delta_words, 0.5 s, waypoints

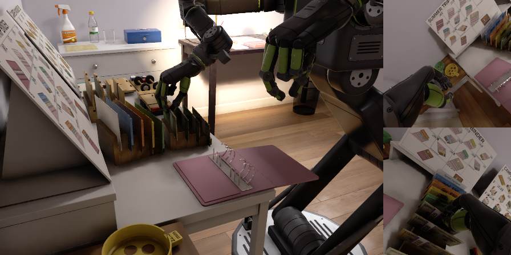R -57 314 833, -18 98 -6, -93 -19 -30, 0, tips 16 45 122, 21 58 126, 3 58 126, -10 40 66, -21 39 59. L 150 153 488, 0 100 0, 97 0 25, 11, tips 15 -34 124, 24 -60 125, 6 -61 125, -10 -40 66, -22 -39 59. Base. Camera 418, 0 41 91, 100 0 0

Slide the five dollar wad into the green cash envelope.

R up 21 tipright 1t503517492i499493498m500494498r500500500l500500500 L right 0 tipaway 0 close 1t500500500i500500500m500500500r500500499l500500500 B500500500
